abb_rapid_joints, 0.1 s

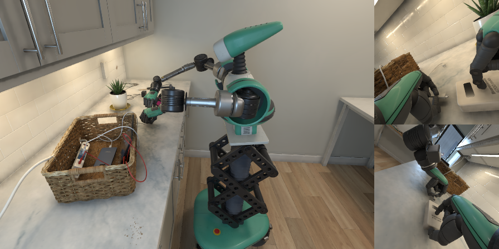R joints 110 59 -124 87 -18 50 88, 521 -200 940, 9 32 -94, 15 93 33, 22, tips 15 22 124, 15 73 125, 6 44 67, -10 42 60, -22 40 54. L joints 100 5 -112 96 34 -89 127, 534 -69 923, 40 -4 -91, -86 -35 -37, 0, tips 14 -38 107, 19 -50 108, 7 -44 68, -10 -41 60, -21 -40 54. Torso joints 257. Base. Camera 236 1007 1494, 4 -88 -47, -100 -5 1
T_ROB_R: MoveAbsJ [110.4,59.2,-123.5,86.7,-18.2,50.3,87.9], vmax, fine, tool0;
T_ROB_R: g_MoveTo 21.8;
T_ROB_R: Set_thumb [14.8,21.6,124.0];
T_ROB_R: Set_index [15.1,72.7,124.9];
T_ROB_R: Set_middle [6.4,44.0,67.4];
T_ROB_R: Set_ring [-10.2,41.7,60.0];
T_ROB_R: Set_little [-21.8,40.2,54.2];
T_ROB_L: MoveAbsJ [100.0,5.1,-112.3,96.5,34.3,-89.1,127.1], vmax, fine, tool0;
T_ROB_L: g_MoveTo 0.0;
T_ROB_L: Set_thumb [13.7,-37.9,107.1];
T_ROB_L: Set_index [19.2,-50.3,108.4];
T_ROB_L: Set_middle [6.7,-44.1,67.5];
T_ROB_L: Set_ring [-9.6,-41.1,60.2];
T_ROB_L: Set_little [-21.3,-40.2,54.5];
Set_torso [256.9];
Set_base [0.0,0.0,0.0];

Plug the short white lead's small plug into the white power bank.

T_ROB_R: MoveAbsJ [110.8,58.8,-124.3,86.9,-19.3,50.0,88.9], vmax, fine, tool0;
T_ROB_R: g_MoveTo 18.0;
T_ROB_R: Set_thumb [14.8,23.5,123.8];
T_ROB_R: Set_index [15.1,68.8,124.7];
T_ROB_R: Set_middle [6.4,43.8,65.9];
T_ROB_R: Set_ring [-10.6,42.0,59.8];
T_ROB_R: Set_little [-20.8,40.2,54.2];
T_ROB_L: MoveAbsJ [100.2,5.8,-111.8,96.2,35.8,-88.0,124.8], vmax, fine, tool0;
T_ROB_L: Set_thumb [17.7,-43.4,104.6];
T_ROB_L: Set_index [20.1,-45.3,105.3];
T_ROB_L: Set_middle [6.7,-44.1,67.4];
T_ROB_L: Set_ring [-9.7,-41.1,60.1];
T_ROB_L: Set_little [-20.6,-40.3,55.1];
Set_base [0.0,-0.1,0.0];
